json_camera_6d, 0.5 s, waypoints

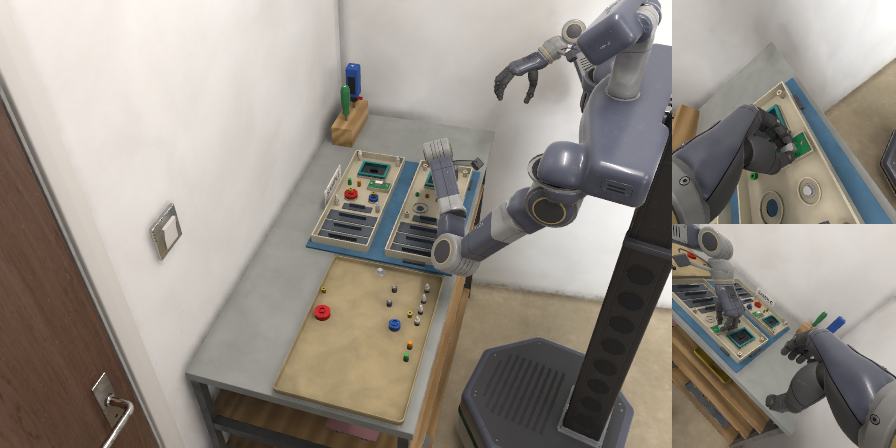R 524 -374 1884, -16 82 55, -99 -12 -11, 66, tips 14 6 125, 21 87 126, 4 87 125, -12 88 122, -28 89 109. L 330 -92 1872, 6 78 63, -33 61 -72, 7, tips 15 -37 125, 23 -59 125, 6 -58 125, -10 -43 56, -22 -42 51. Base. Camera 1228, -5 -75 -66
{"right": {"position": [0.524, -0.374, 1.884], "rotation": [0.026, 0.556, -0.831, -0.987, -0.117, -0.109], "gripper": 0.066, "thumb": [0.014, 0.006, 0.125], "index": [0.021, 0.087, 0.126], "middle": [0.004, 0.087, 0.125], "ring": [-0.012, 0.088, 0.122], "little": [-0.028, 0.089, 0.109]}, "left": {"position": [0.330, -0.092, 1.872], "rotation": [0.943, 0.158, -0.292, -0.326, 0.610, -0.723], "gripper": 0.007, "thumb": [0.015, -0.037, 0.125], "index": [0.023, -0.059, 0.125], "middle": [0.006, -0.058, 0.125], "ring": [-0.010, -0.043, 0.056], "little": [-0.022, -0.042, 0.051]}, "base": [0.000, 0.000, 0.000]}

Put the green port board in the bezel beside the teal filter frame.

{"right": {"position": [0.524, -0.374, 1.885], "rotation": [0.026, 0.556, -0.831, -0.987, -0.117, -0.109], "gripper": 0.066, "thumb": [0.015, 0.006, 0.125], "index": [0.021, 0.087, 0.126], "middle": [0.004, 0.087, 0.125], "ring": [-0.012, 0.089, 0.122], "little": [-0.027, 0.090, 0.109]}, "left": {"position": [0.330, -0.091, 1.872], "rotation": [0.944, 0.158, -0.291, -0.325, 0.611, -0.722], "gripper": 0.000, "thumb": [0.015, -0.045, 0.123], "index": [0.023, -0.054, 0.124], "middle": [0.006, -0.053, 0.122], "ring": [-0.010, -0.042, 0.056], "little": [-0.022, -0.042, 0.051]}, "base": [0.000, 0.000, 0.000]}
